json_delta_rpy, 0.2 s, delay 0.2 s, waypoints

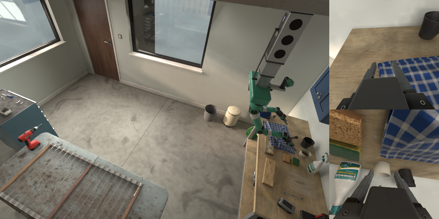R 581 -221 971, 76 5 -65, -8 100 -1, 60. L 566 186 959, 75 0 -66, 0 -100 0, 46. Base. Camera -524 -1704 2569, -21 68 -70, 95 32 3

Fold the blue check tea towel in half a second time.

{"right": {"position": {"x": -1.0, "y": -1.1, "z": -0.1}, "rotation": {"roll": -1.5, "pitch": -0.6, "yaw": 1.5}, "grip": 0.57}, "left": {"position": {"x": 1.1, "y": -1.9, "z": 0.0}}, "base": {"forward": 0.2, "left": 0.0, "turn_left": 0.0}}
